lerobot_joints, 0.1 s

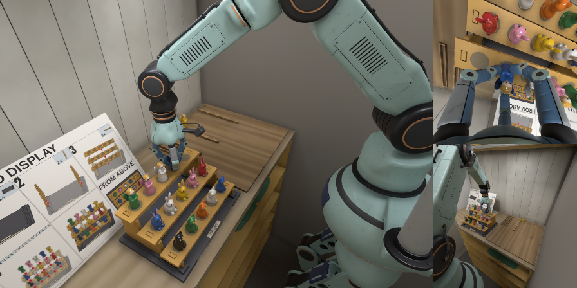R joints -25 38 86 -2 54 -55, 502 235 153, -4 0 -100, 16 99 -1, 17, tips 0 -15 146, 16 9 146, -14 8 146. Torso joints 309. Base. Camera 118 630 643, 40 -67 -62, -86 -51 0
{"j1.pos": -24.6, "j2.pos": 37.6, "j3.pos": 85.7, "j4.pos": -1.9, "j5.pos": 54.0, "j6.pos": -54.9, "grip.pos": 12, "thumb_x.pos": 0.0, "thumb_y.pos": -15.5, "thumb_z.pos": 146.2, "index_x.pos": 16.1, "index_y.pos": 8.6, "index_z.pos": 146.4, "middle_x.pos": -13.7, "middle_y.pos": 8.3, "middle_z.pos": 146.2, "t1.pos": 308.7, "forward.pos": 0.0, "left.pos": 0.0, "turn_left.pos": 0.0}

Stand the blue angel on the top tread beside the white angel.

{"j1.pos": -24.5, "j2.pos": 37.8, "j3.pos": 85.4, "j4.pos": -1.8, "j5.pos": 54.5, "j6.pos": -54.9, "grip.pos": 15, "thumb_x.pos": 0.0, "thumb_y.pos": -18.5, "thumb_z.pos": 146.2, "index_x.pos": 19.1, "index_y.pos": 10.6, "index_z.pos": 146.4, "middle_x.pos": -16.7, "middle_y.pos": 10.3, "middle_z.pos": 146.2, "t1.pos": 308.7, "forward.pos": -0.1, "left.pos": 0.0, "turn_left.pos": 0.0}
